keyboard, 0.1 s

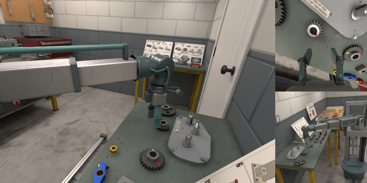R 88 335 493, 0 100 0, 25 0 -97, 58. Base. Camera 399, 3 39 92, 100 -7 0

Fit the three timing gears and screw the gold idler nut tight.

> d6 w5 e1
